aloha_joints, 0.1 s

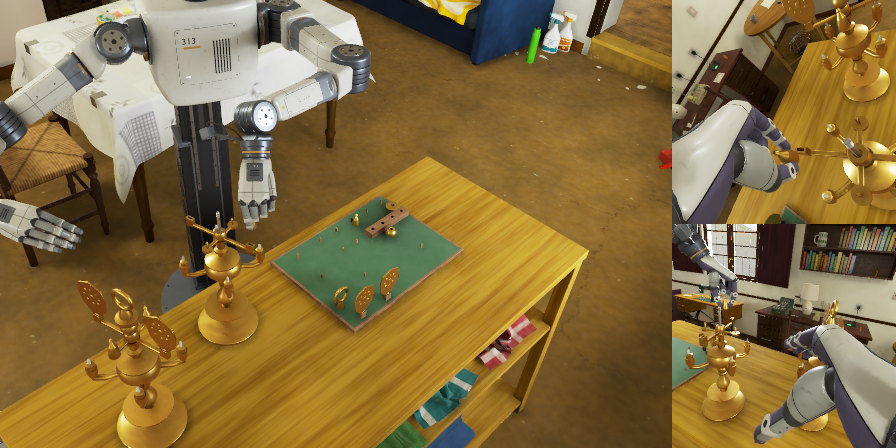R joints 32 63 -14 69 130 -76 -40, 550 -425 1178, 2 69 -72, 79 44 44, 96, tips 15 -12 123, 21 106 124, 4 106 125, -13 107 122, -28 104 102. L joints 94 13 -89 77 65 -68 51, 654 -47 1186, 0 0 -100, -95 32 0, 6, tips 15 -32 125, 15 -62 126, 6 -44 64, -10 -42 58, -22 -41 52. Torso joints 843. Base. Camera 1721 -324 2156, -68 31 -66, 38 93 4
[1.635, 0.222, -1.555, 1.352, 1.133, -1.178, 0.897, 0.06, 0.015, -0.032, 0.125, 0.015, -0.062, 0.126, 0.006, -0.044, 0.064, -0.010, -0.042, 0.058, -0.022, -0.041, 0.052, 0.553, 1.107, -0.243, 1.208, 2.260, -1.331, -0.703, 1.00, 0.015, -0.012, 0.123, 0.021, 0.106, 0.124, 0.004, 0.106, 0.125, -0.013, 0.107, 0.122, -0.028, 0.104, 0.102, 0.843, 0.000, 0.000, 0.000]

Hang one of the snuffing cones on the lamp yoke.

[1.674, 0.083, -1.547, 1.249, 1.144, -1.227, 0.947, 0.00, 0.016, -0.040, 0.123, 0.016, -0.054, 0.123, 0.006, -0.044, 0.064, -0.011, -0.042, 0.058, -0.021, -0.041, 0.053, 0.555, 1.108, -0.242, 1.207, 2.261, -1.332, -0.702, 1.00, 0.015, -0.012, 0.123, 0.021, 0.106, 0.124, 0.004, 0.106, 0.125, -0.013, 0.107, 0.122, -0.028, 0.104, 0.102, 0.843, 0.000, 0.000, 0.000]
